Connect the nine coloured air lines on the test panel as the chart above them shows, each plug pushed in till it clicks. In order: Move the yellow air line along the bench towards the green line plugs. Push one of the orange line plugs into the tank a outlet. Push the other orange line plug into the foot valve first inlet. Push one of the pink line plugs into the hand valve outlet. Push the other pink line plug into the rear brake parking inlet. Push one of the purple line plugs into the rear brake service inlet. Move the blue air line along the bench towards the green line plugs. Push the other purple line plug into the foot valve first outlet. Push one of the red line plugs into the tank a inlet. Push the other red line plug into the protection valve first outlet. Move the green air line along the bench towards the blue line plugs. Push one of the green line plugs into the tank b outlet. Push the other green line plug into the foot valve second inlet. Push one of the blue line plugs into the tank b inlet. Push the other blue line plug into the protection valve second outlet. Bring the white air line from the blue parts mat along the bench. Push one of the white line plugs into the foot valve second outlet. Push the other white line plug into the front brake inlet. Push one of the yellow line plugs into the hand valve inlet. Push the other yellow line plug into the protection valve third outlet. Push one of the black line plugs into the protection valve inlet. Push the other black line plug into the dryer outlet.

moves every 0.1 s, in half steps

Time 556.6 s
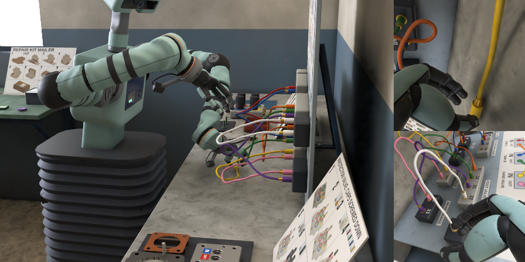C516 R514581563552579468551500586027t513519605i518559605m503559605e412567564 L532661688507579561401512495026t513480605i518441606m504441605e516578714

L497518502
L499510503
L499506503
hold
Lt501501500
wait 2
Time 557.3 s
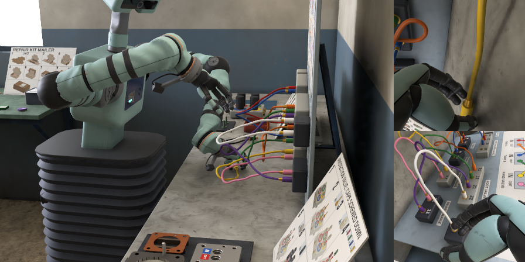C516 R514581563552579468551500586027t513519605i518559605m503559605e412567564 L532664688507579561401512495026t512480604i518441606m504441605e516581714

Lt501498500i500504500m500503500
Lt501496500i500506500m500505500
Li500506500
Lt501496500i500507499m500505500
Lt501496500i500507499m500505500
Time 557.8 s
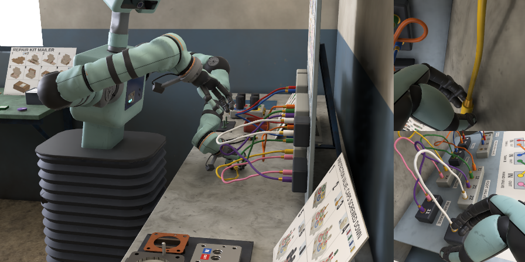C516 R514581564552579468551500586027t513519605i518559605m503559605e412567564 L532664688507579561401513495017t512476604i518446606m504446605e516581714

Li500507499m500505500
Lt501496500i500505500m500505500
Lt501501500i500501500m500505500
Lt501500500i500502500m500501500
Lt501492498i500506498m500502499
